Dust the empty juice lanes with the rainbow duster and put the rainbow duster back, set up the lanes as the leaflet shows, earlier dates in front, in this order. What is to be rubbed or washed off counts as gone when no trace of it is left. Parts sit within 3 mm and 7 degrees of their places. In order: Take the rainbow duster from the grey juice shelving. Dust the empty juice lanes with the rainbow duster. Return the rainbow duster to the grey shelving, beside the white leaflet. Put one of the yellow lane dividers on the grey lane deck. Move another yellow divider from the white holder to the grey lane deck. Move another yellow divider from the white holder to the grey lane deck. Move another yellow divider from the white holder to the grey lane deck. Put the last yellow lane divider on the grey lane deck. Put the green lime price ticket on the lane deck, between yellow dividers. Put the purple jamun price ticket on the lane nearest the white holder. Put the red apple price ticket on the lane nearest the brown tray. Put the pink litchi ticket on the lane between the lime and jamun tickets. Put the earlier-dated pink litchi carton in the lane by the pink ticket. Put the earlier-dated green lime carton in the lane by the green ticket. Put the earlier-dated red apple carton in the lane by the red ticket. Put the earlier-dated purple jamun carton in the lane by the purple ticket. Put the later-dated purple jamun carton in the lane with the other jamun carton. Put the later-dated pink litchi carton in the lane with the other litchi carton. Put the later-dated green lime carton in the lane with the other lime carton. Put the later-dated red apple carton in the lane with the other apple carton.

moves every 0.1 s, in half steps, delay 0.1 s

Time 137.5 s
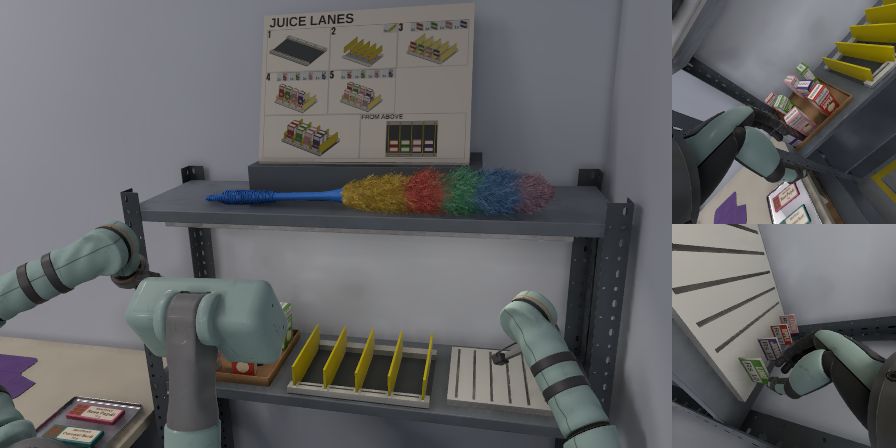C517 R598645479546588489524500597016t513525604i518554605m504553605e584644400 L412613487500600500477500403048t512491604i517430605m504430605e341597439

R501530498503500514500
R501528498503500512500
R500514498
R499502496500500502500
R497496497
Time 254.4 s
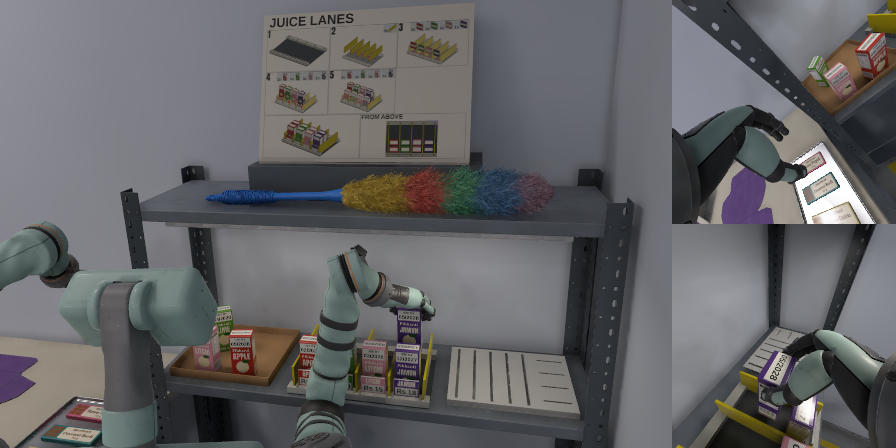C517 R532622505515576563597500476042t513511605i517565605m503566605e485659469 L377613491500600500489500401048t512491604i517430605m504430605e314597435

hold
hold
R501516498496500501500
R501534496492500502500
R499540496492502502500
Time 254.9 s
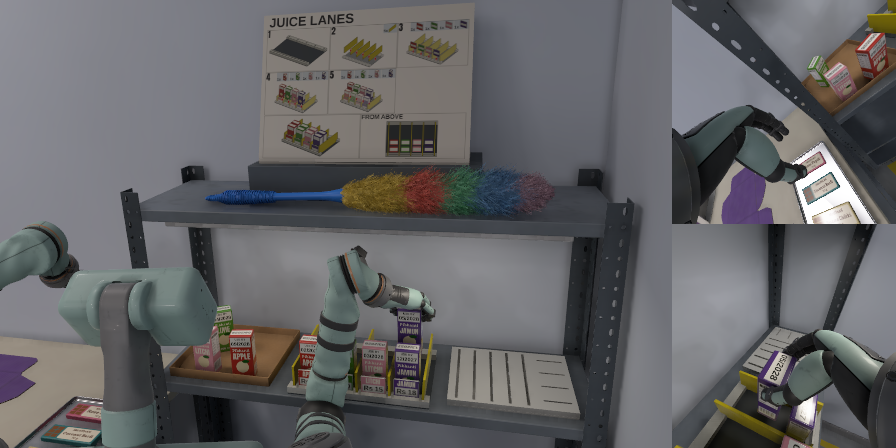C517 R532624505515577562597500476042t513511605i517565605m503566605e485661469 L377613491500600500489500401048t512491604i517430605m504430605e314597435

R499540496492502502500t503524495m500492498
R501534494
R500524492
R500520490
R500520490
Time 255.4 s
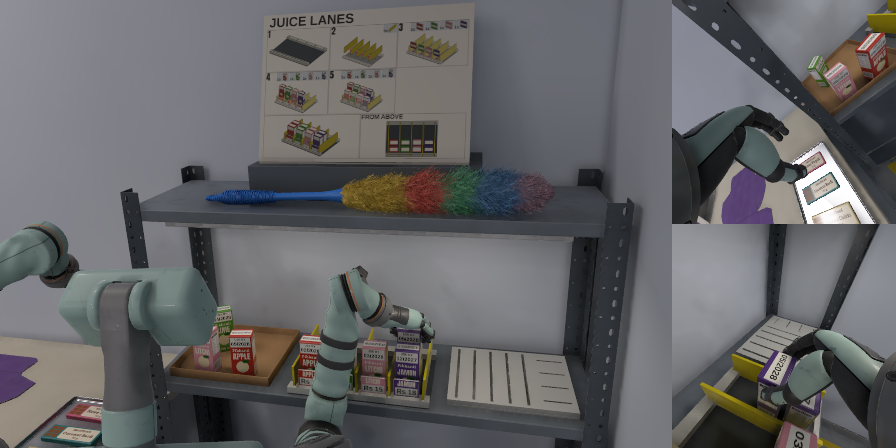C517 R531635504515580557597500475042t513511605i517565605m503566605e484669464 L377613491500600500489500401048t512491604i517430605m504430605e314597435

R499510494
R499500496
hold
hold
R501502498498496500500
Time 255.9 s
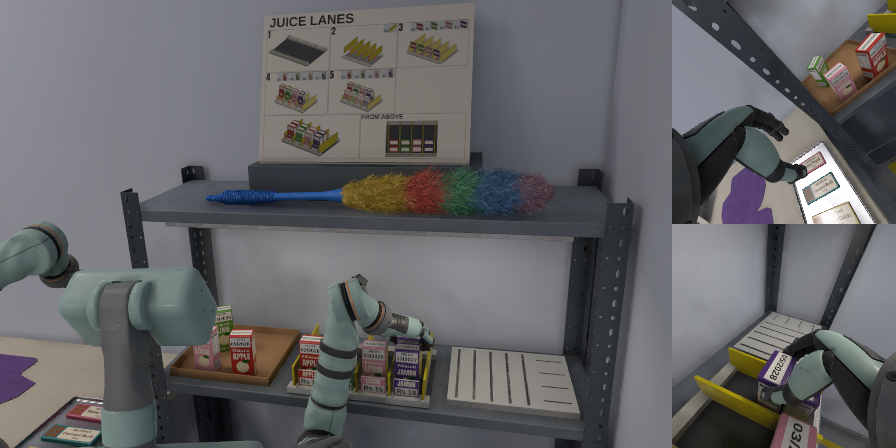C517 R531638503515581557597500475042t513511605i517566605m503566605e484672463 L377613491500600500489500401048t512491604i517430605m504430605e314597435

R503506497498494499500
R503504497
Rt501518497i500489498m500494498
Rt500506500i500496500m500498500
Rt500499500i500501500m500501500
Rt500499500i500501500m500501500
Rt500499500i500502500m500502500
